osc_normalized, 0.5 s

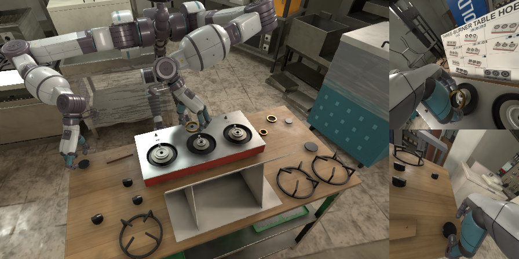R 585 -520 36, 1 -1 -100, 86 -50 1, 32, tips 24 22 136, 24 94 137, 8 54 93. L 689 -32 181, -2 0 -100, -69 -72 1, 53, tips 21 -19 153, 34 -92 154, 9 -92 154. Base. Camera 1336 -237 817, -68 22 -70, 33 94 -2

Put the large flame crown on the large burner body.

[0.000, 0.000, 0.000, 0.000, 0.000, 0.000, 0.46, 0.000, 0.000, 0.000, 0.000, 0.000, 0.000, 0.000, 0.000, 0.000, 0.128, -0.707, -0.170, 0.003, 0.011, 0.062, 0.36, 0.000, 0.000, 0.000, 0.000, 0.000, 0.000, 0.000, 0.000, 0.000, 0.000, 0.000, 0.000]
